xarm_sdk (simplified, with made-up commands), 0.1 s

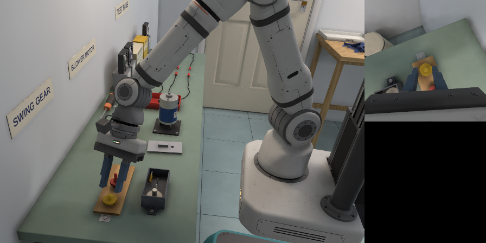R 491 283 60, 9 47 -88, 98 -19 0, 30. Camera 254 823 589, 13 -85 -51, -98 -19 7
arm.set_servo_cartesian([491.4, 282.8, 59.9, 179.8, -28.5, 79.3])
arm.set_gripper_position(234)

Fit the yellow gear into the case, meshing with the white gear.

arm.set_servo_cartesian([492.9, 288.9, 44.6, 179.4, -28.6, 79.5])
arm.set_gripper_position(173)
